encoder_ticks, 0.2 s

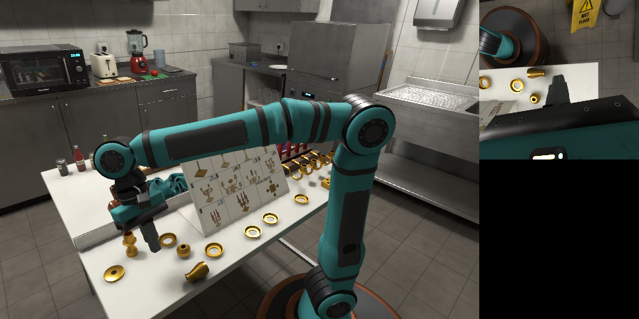R joints -43 -2 102 17 95 47, 395 405 168, -39 3 -92, 8 100 0, 0. Base. Camera -42 691 663, 50 -72 -47, -81 -58 2
1554,2030,3214,2240,3125,2587,0,0,0,2048

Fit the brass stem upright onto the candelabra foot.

1537,1965,3282,2179,3003,2789,40,0,0,2048
